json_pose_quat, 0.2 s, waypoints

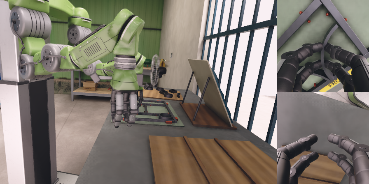R 522 -384 126, 0 0 -100, -47 88 0, 17, tips 18 -16 147, 18 17 147, -18 16 146, -18 -16 146. L 471 70 30, 0 -4 -100, -55 -84 4, 0, tips 18 7 146, 18 -6 145, -18 -6 146, -18 8 146. Base. Camera 639 -847 314, -16 97 -21, 98 17 7
{"right": {"position": [0.522, -0.384, 0.126], "rotation": [0.001, 0.240, -0.971, -0.002], "gripper": 0.017, "thumb": [0.018, -0.016, 0.147], "index": [0.018, 0.017, 0.147], "middle": [-0.018, 0.016, 0.146], "ring": [-0.018, -0.016, 0.146]}, "left": {"position": [0.471, 0.070, 0.030], "rotation": [0.021, 0.958, -0.285, 0.006], "gripper": 0.000, "thumb": [0.018, 0.007, 0.146], "index": [0.018, -0.006, 0.145], "middle": [-0.018, -0.006, 0.146], "ring": [-0.018, 0.008, 0.146]}, "base": [0.000, 0.000, 0.000]}

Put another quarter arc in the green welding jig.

{"right": {"position": [0.522, -0.384, 0.125], "middle": [-0.018, 0.016, 0.147], "ring": [-0.018, -0.017, 0.147]}, "left": {"position": [0.469, 0.067, 0.026], "rotation": [0.021, 0.953, -0.302, 0.005], "thumb": [0.018, -0.024, 0.123], "index": [0.018, 0.036, 0.109], "middle": [-0.018, 0.036, 0.110], "ring": [-0.018, -0.037, 0.108]}}
